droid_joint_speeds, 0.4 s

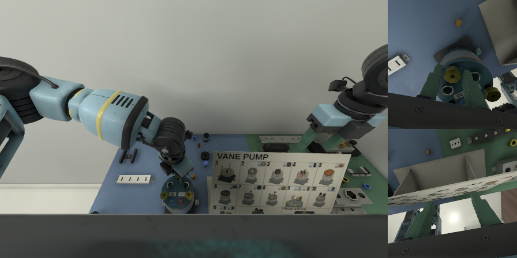R joints 136 71 -116 127 106 -92 54, 324 -330 321, 0 0 -100, -1 -100 0, 60. L joints 108 21 -114 119 -91 66 -126, 319 55 157, 0 -2 -100, -68 -73 1, 34. Torso joints 516. Base. Head 0 46. Camera 94 0 622, 70 0 -72, 0 -100 0

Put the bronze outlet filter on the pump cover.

[0.00, 0.00, 0.00, 0.00, 0.00, 0.00, 0.00, 0.45, 0.12, 0.05, 0.11, -0.03, 0.21, 0.13, -0.01, 0.70, 0.000, 0.000, 0.000, 0.000, 0.00, 0.00]
